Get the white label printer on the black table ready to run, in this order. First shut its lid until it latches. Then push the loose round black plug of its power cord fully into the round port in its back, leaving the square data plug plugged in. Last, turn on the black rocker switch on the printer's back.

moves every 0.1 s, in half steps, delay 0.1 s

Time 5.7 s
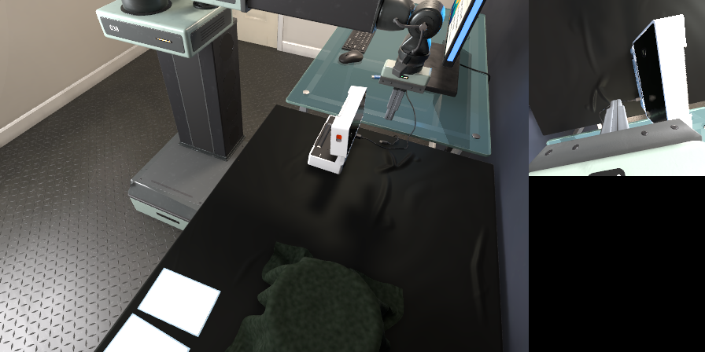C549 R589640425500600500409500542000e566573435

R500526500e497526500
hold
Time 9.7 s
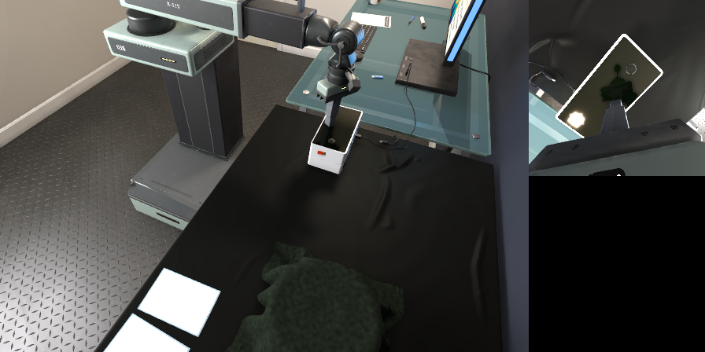C549 R551653437500600500414500449000e529586448

hold
hold
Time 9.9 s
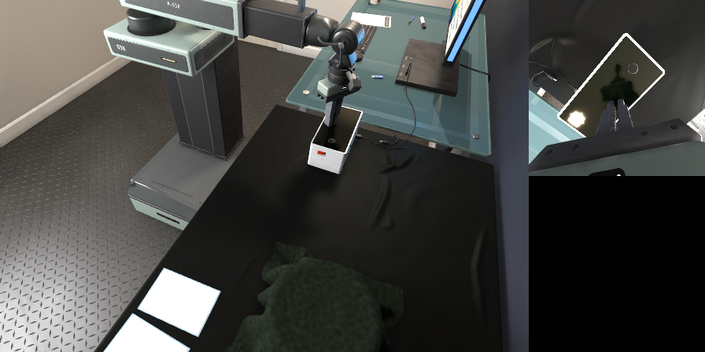C549 R551653438500600500414500449008e529586448

hold
R501496499
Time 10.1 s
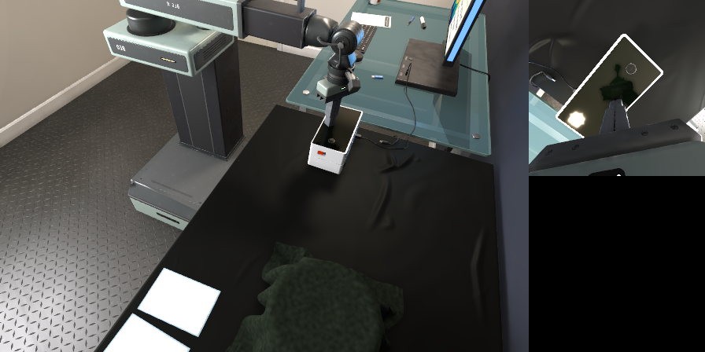C549 R551653437500600500414500449000e528586448

R501488499e500488500
R500480500e499482501
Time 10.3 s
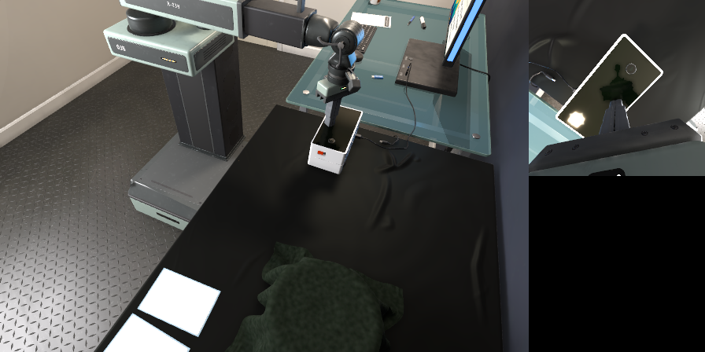C549 R551653437500600500414500449000e529586448

R499484501e499486501
hold
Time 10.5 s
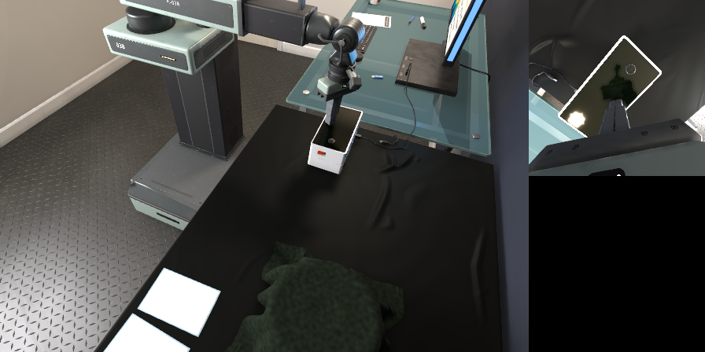C549 R551651437500600500414500449000e529584448

hold
hold
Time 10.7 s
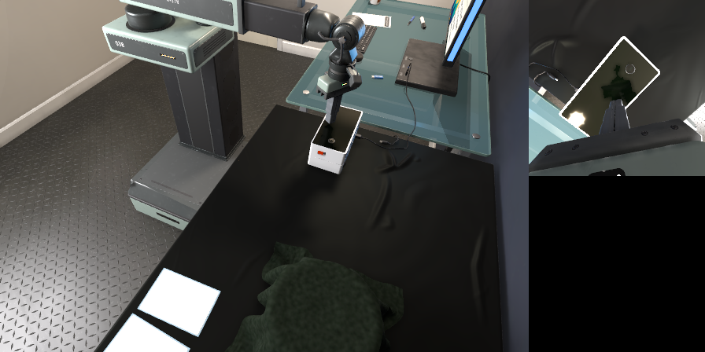C549 R551650437500600500414500449000e528583448

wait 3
R507500499500498500522
R516500498500494500500
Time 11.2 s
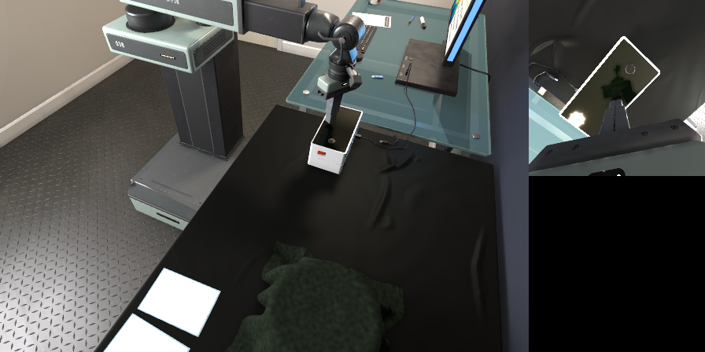C549 R551650437500600500414500449000e529583448

R530500501500488500500
R542500502500484500500
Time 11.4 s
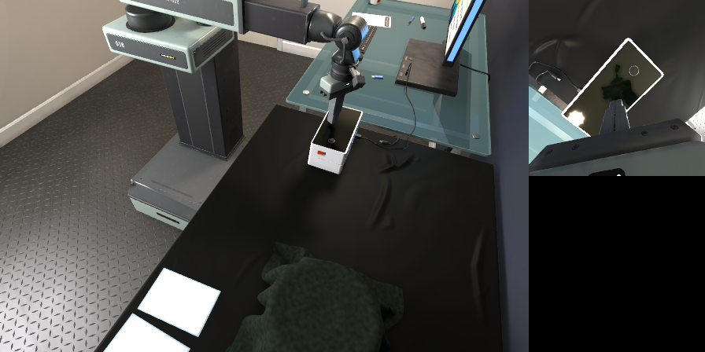C549 R553650437500600500416500446005e530583448

R559500502500478500500
R572500501500474500500
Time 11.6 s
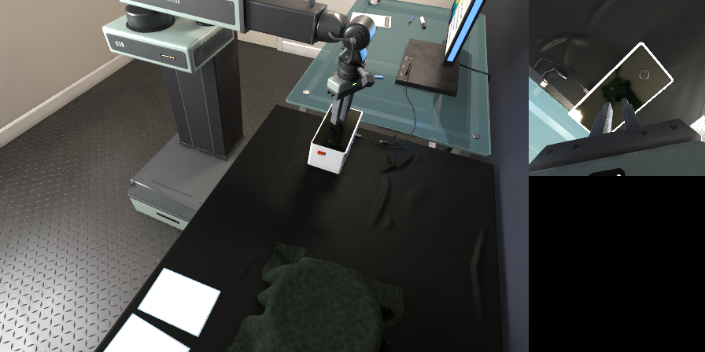C549 R559650437500600500420500441022e535583448

R583500501500470500500
R589500503499468499500
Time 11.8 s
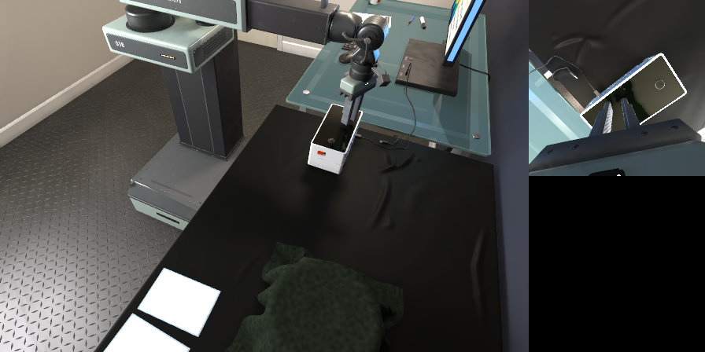C549 R570650438499600500429499430022e547583447

R592500503499466499500
R591500502501466499500
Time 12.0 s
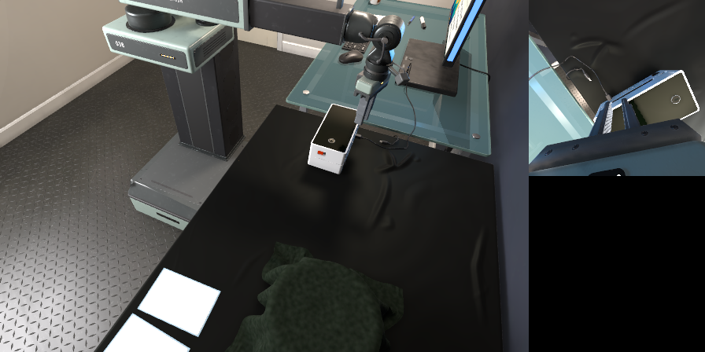C549 R577650438499600500436499423022e552583447

R586500501501468499500
R578500501499472499500
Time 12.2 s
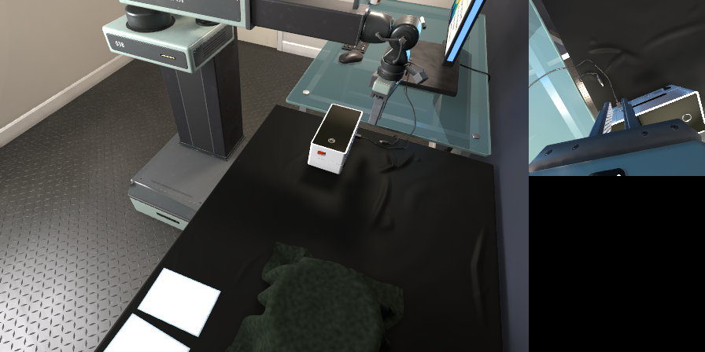C549 R587650438499600500446500416022e562583447

R565500502499476499500
R550500504501482499500
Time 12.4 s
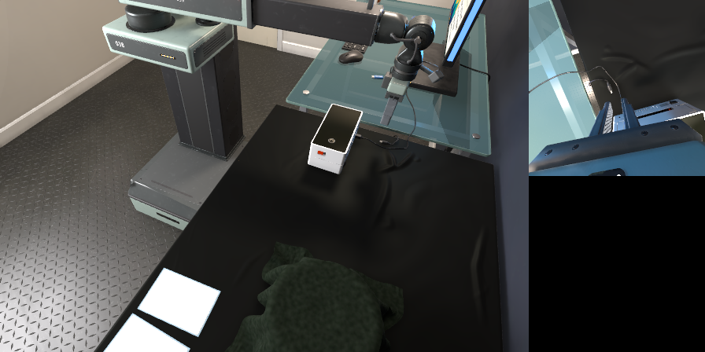C549 R597650438499600500457499410022e574583447

R533500501501488499500
R518500498499492499500
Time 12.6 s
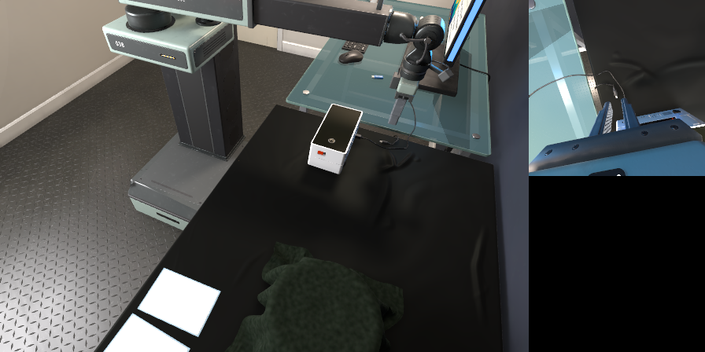C549 R601650439499600500461500408022e576583447

R508500500
hold
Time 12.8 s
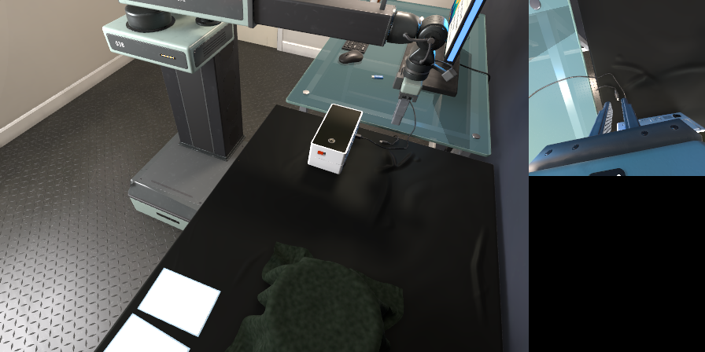C549 R602650439500600500463500407022e579583447

hold
hold
R499504499
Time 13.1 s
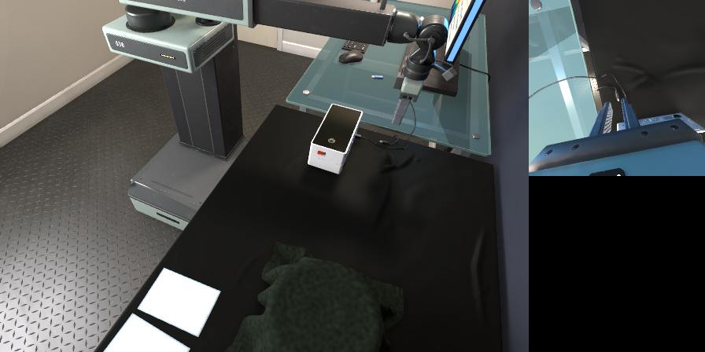C549 R602650439500600500463500407022e579583447

R500516500e500516497
R500532500e501532499
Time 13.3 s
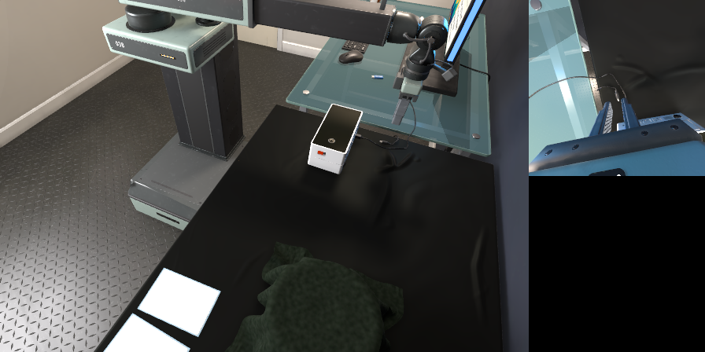C549 R602650439500600500463500407022e579583447

R500546500e500540500
R500554500e501544499
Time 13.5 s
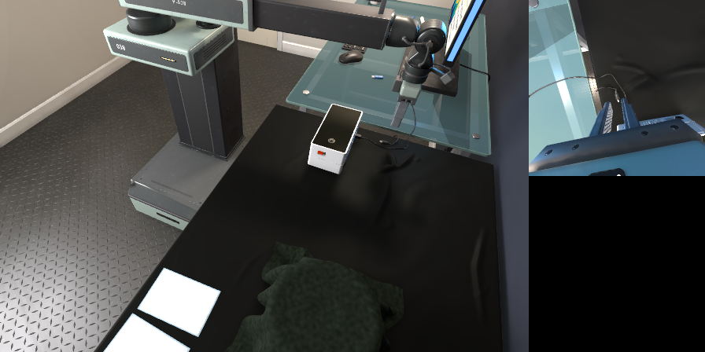C549 R602654439500600500463500407022e579587447

R500558500e501544499
R500554500e501544499
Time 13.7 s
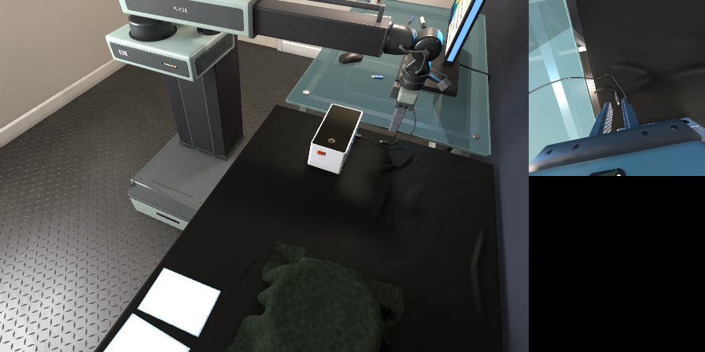C549 R602659439500600500463500407022e579592447

R500554500e500542500
R500552500e500542500
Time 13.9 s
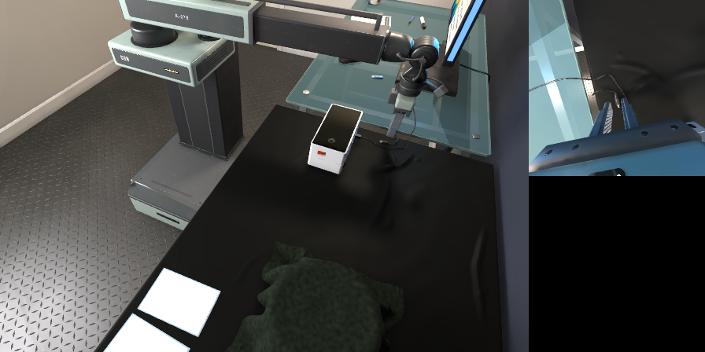C549 R602664439500600500463500407022e579597447

R500542500e500542500
R500524500e499524499
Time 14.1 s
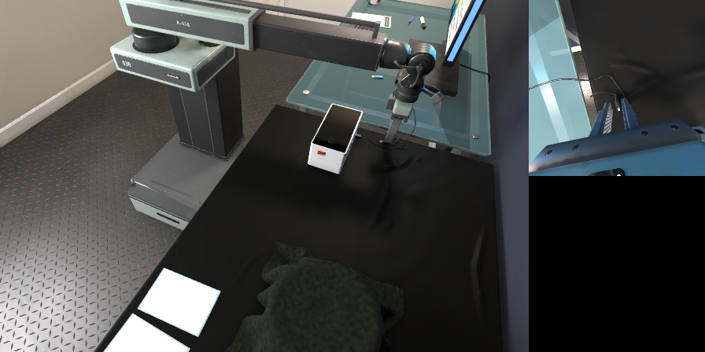C549 R602670439500600500463500407022e579604447

hold
hold
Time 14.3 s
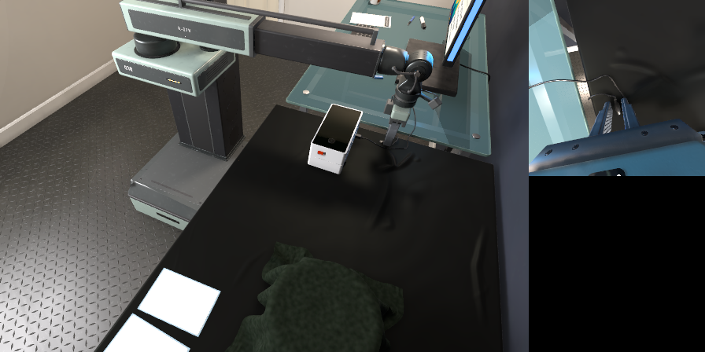C549 R602672439500600500463500407022e579605447

hold
hold
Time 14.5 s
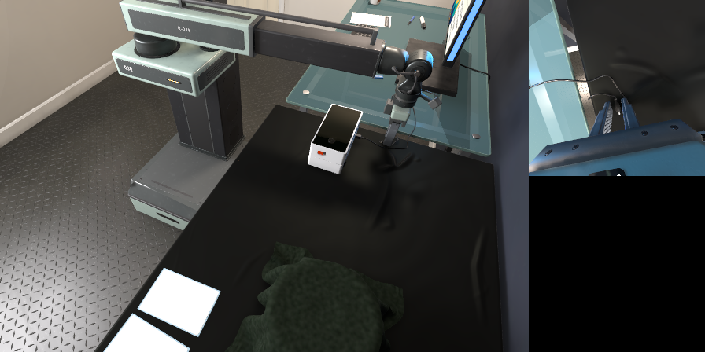C549 R602672439500600500463500407022e579605447

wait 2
R500502500
R500504500
R500506500
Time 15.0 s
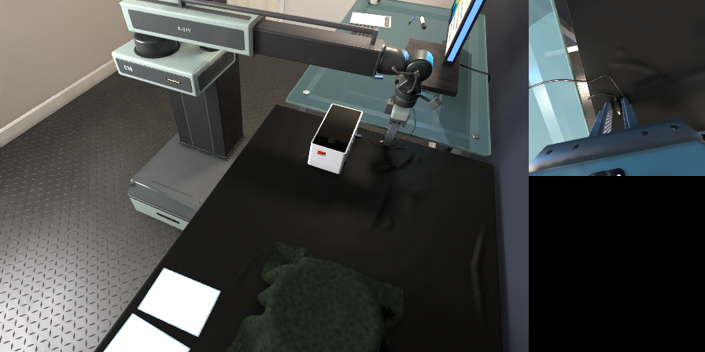C549 R602672439500600500463500407022e579605447

R500506500
R500506500
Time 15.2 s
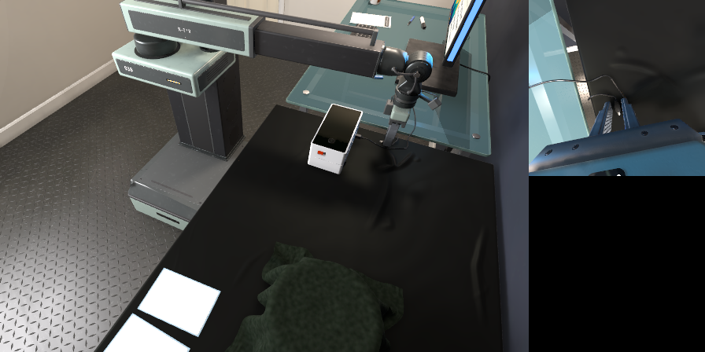C549 R602673439500600500463500407022e579606447

R500504500
hold
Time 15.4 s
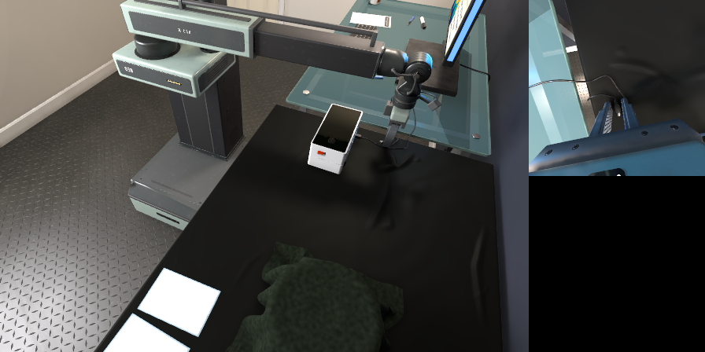C549 R602674439500600500463500407022e579606447

R500500500
hold
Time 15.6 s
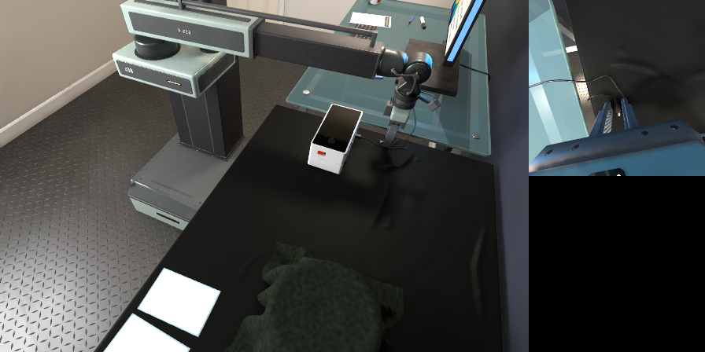C549 R602674439500600500463500407022e579607447

hold
hold
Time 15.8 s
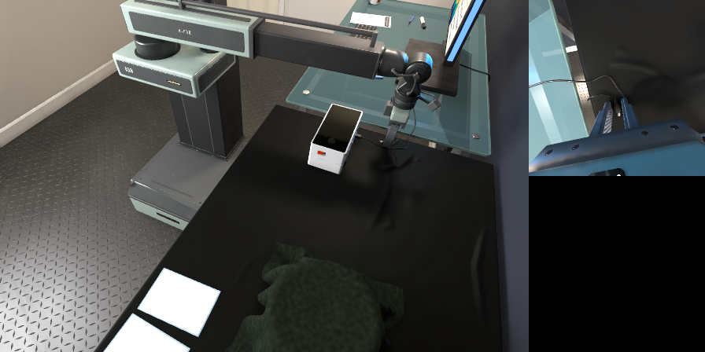C549 R602674439500600500463500407022e579607447

hold
R500500500500500500478
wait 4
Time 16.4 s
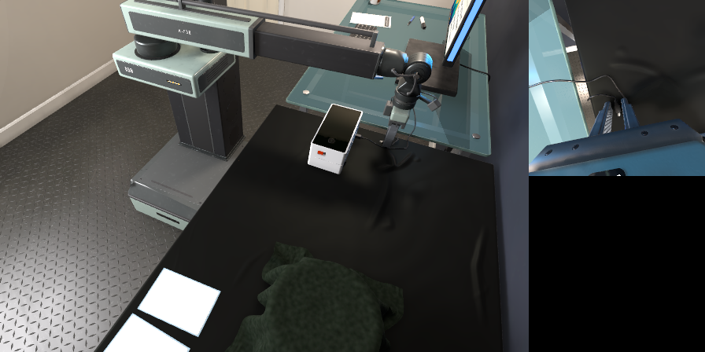C549 R602674439500600500463500407017e579607447

hold
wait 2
R497500500496500501500
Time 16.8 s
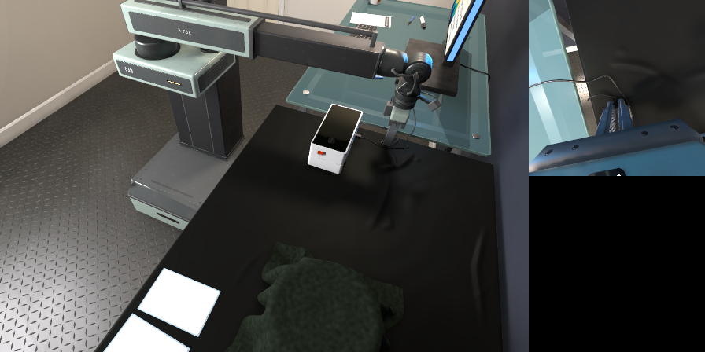C549 R602674439500600500463500407009e579607447

R496500501492500503500
R492498503484500504500
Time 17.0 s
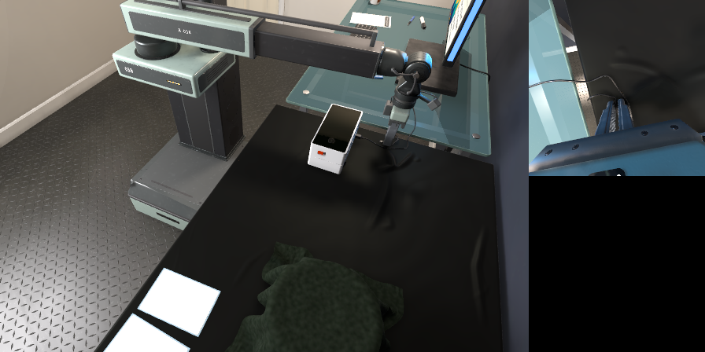C549 R602673439500600497463497407009e579606449

R486496506479502507500
R470492513475502512500
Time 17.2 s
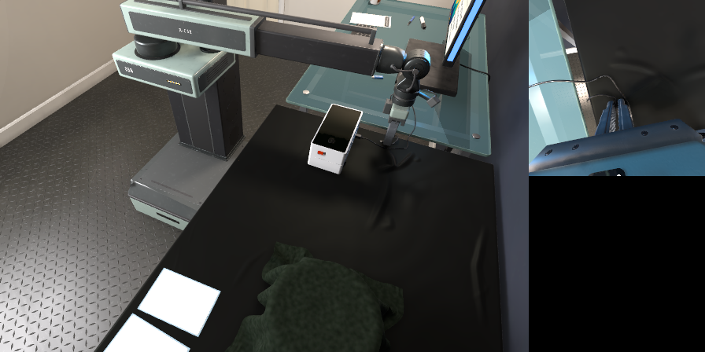C549 R602673439498599488462489408009e579606454

R458490517475502512500
R458488517480502509500
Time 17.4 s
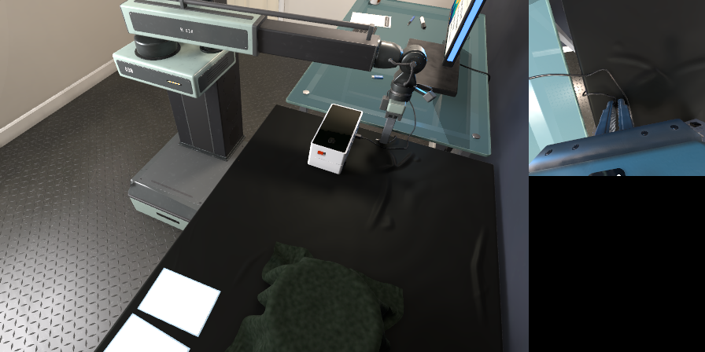C549 R598672441494598481462481409009e579607458

R459490516485504507500
R462490516487504504500
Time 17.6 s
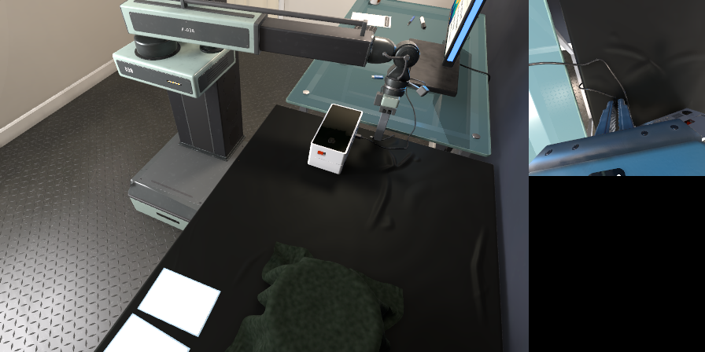C549 R594671442491596475462473411009e576607464

R463490514490502504500
R473494510493500504500
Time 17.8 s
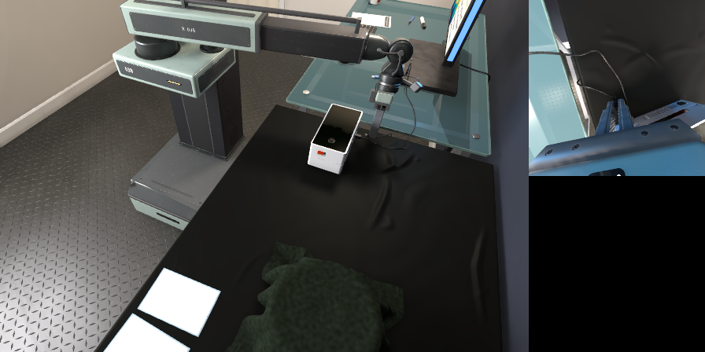C549 R589670444490595470461469413009e573607469

R485496507
R493498504499502501500
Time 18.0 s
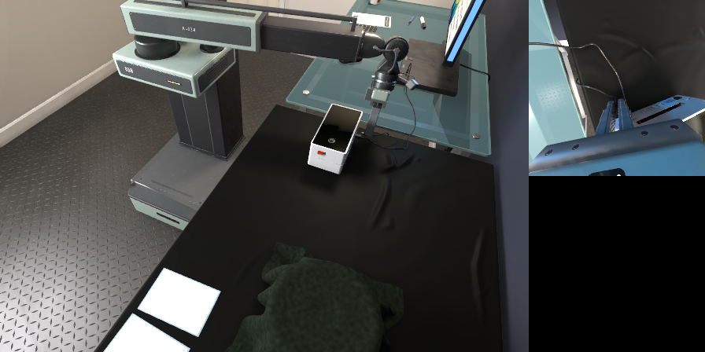C549 R587670445489594468462466414009e570607471

hold
hold
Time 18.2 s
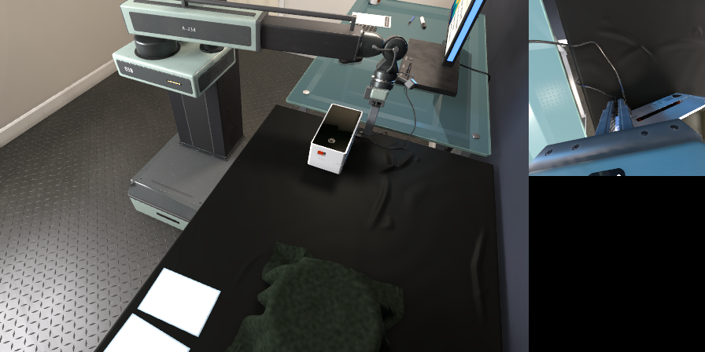C549 R586669445488594468461466414009e570606472

hold
hold
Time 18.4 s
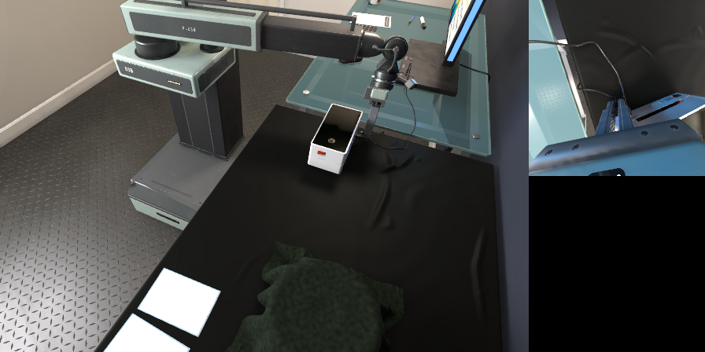C549 R586669445488594468461466414009e570606472

hold
R499504499
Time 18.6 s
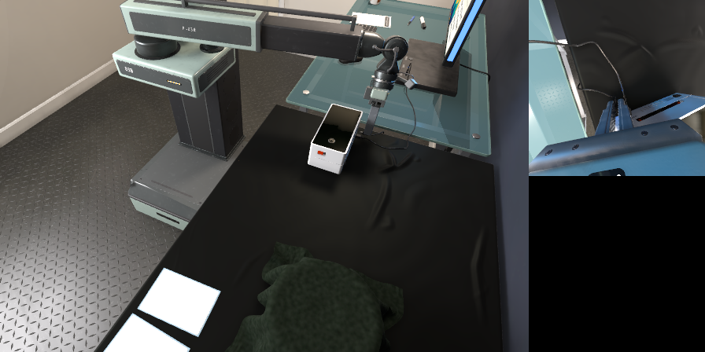C549 R586669445488594468461466414009e570606472

hold
R500502500
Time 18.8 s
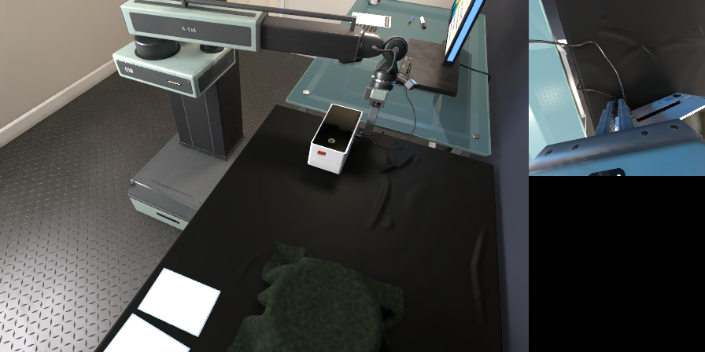C549 R586670445488594468461466414009e570607472

hold
hold
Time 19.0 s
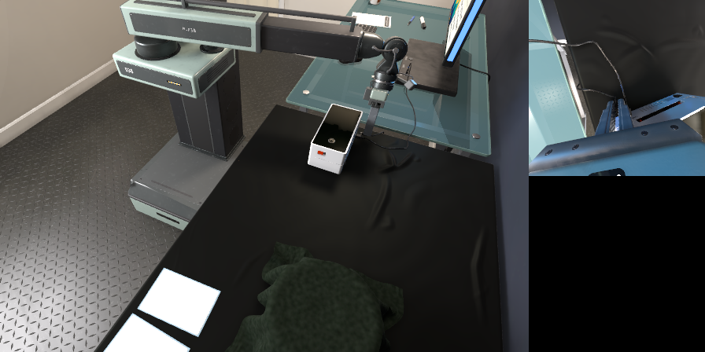C549 R586670445488594468461466414009e570607472

hold
hold
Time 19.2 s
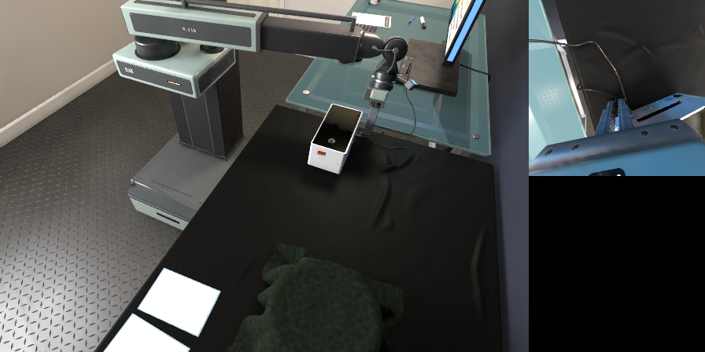C549 R586670445488594468461466414009e570607472

hold
hold
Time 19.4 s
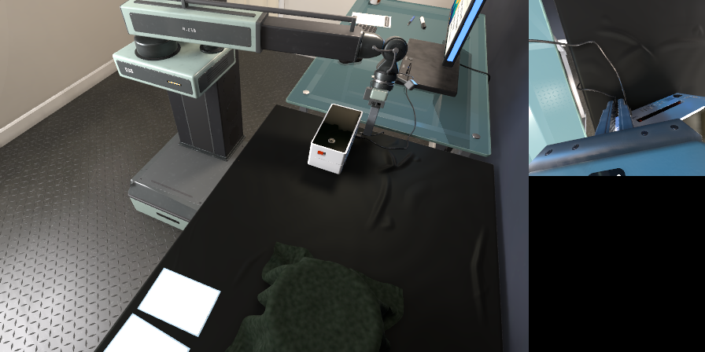C549 R586670445488594468461466414009e570607472

hold
hold
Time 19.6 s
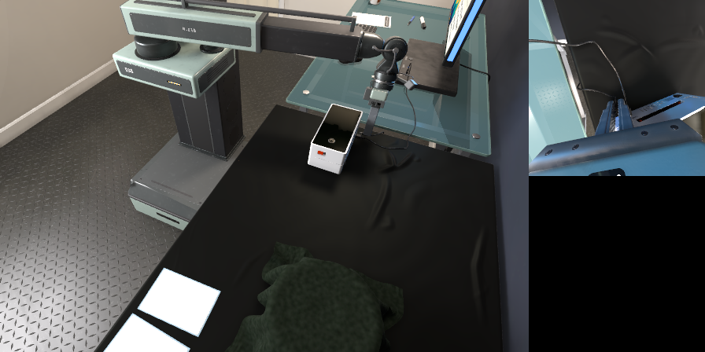C549 R586670445488594468461466414009e570607472

hold
hold
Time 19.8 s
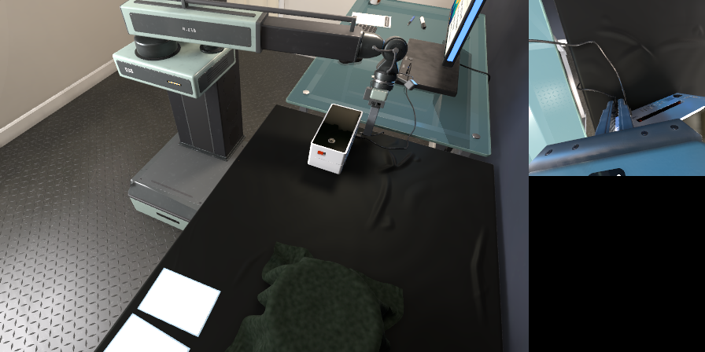C549 R586670445488594468461466414009e570607472

hold
R496500501
R492500503
R490500504
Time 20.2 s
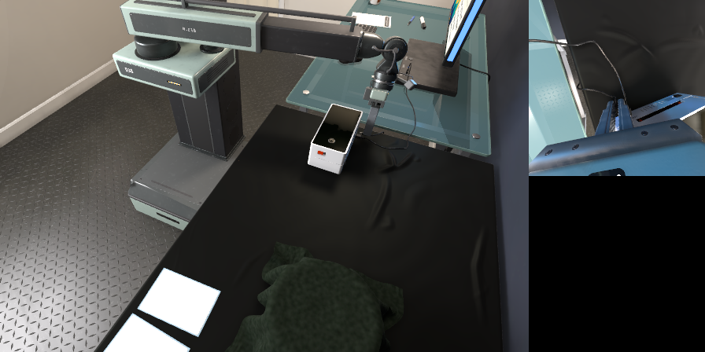C549 R586670446488594468461466414009e569607472

R492500503
R492500503
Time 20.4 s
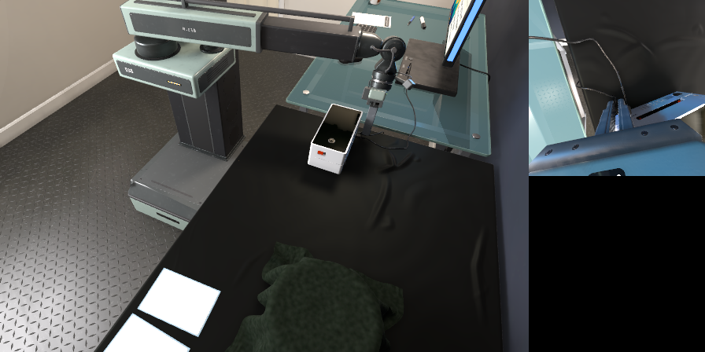C549 R585670446488594468461466414009e568607473

R493500501
R496500501
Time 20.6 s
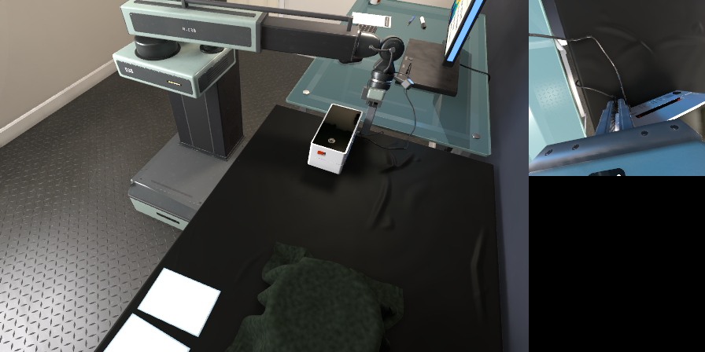C549 R584670446488594468461466414009e568607473

hold
hold
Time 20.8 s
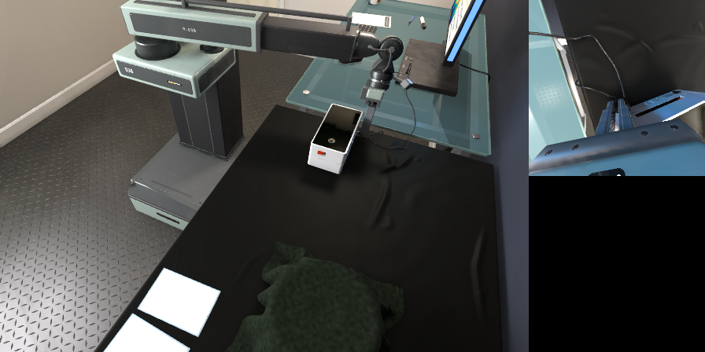C549 R584670446488594468461466414009e567607473

R496500501
R494500503
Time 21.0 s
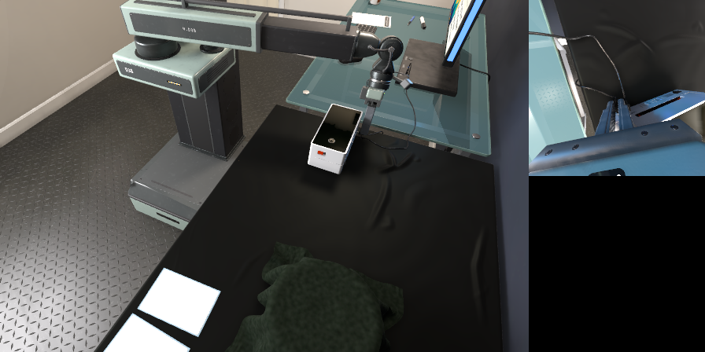C549 R584670446488594468461466414009e567607473

R493500504
R492500503500500500500
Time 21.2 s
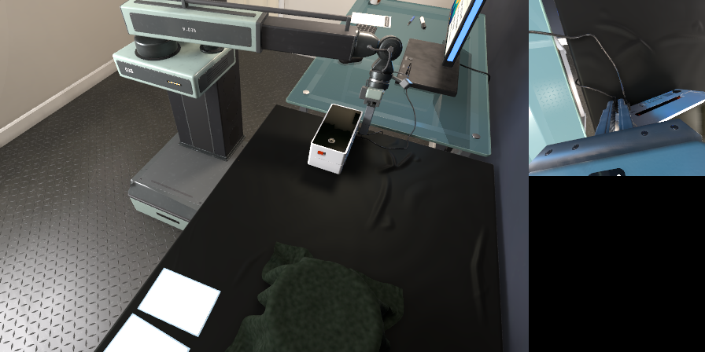C549 R583670447488594468461466414009e567607473

R492500503
R492500503501500501500
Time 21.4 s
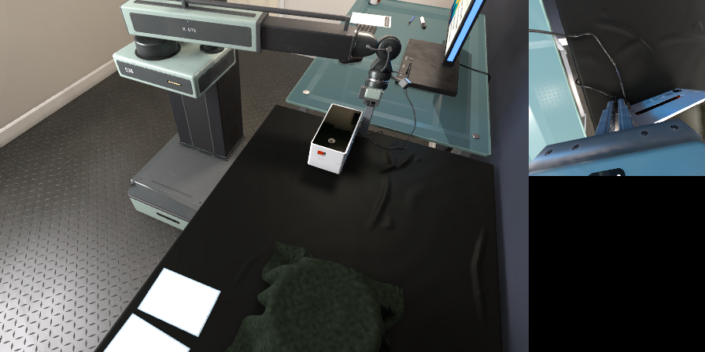C549 R583670447489594468461466414009e566607474

R492500503
R492500503
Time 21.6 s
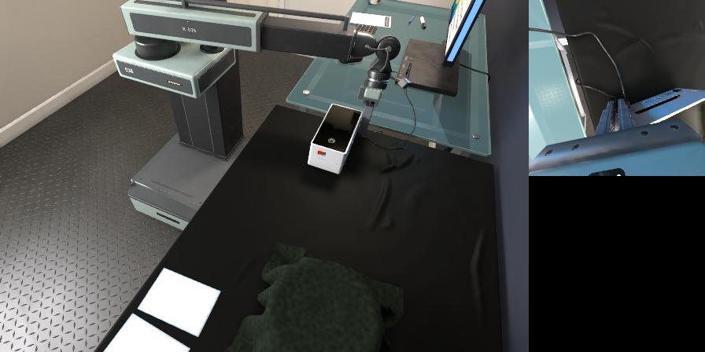C549 R582670447489594468461466414009e565607474

hold
hold
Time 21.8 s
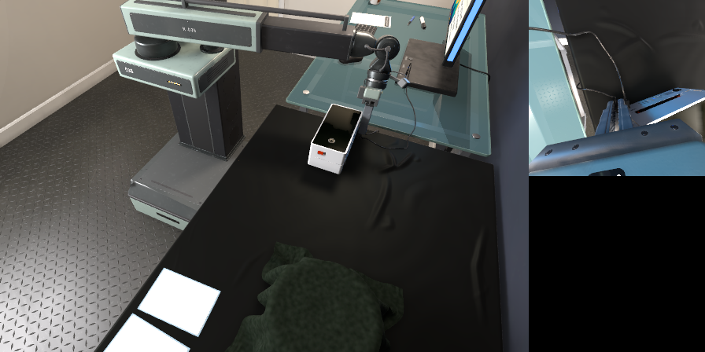C549 R582670447489594468461466414009e565607474

R496500501
R497500500
